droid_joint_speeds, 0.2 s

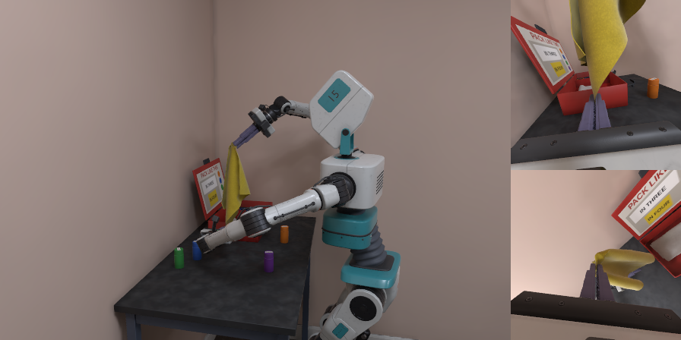R joints 140 10 -99 81 -71 57 113, 511 124 478, 60 48 -64, -30 -61 -73, 4. L joints 71 52 -102 72 9 58 -121, 547 144 100, 21 -97 -11, -98 -21 0, 2. Torso joints 324. Base. Camera -274 1495 669, 44 -88 -19, -89 -45 0

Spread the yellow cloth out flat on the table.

[0.00, 0.00, 0.00, 0.00, 0.00, 0.00, 0.00, 1.00, 0.05, 0.04, 0.01, 0.07, -0.02, -0.03, 0.05, 1.00, 0.000, 0.000, 0.000, 0.00]
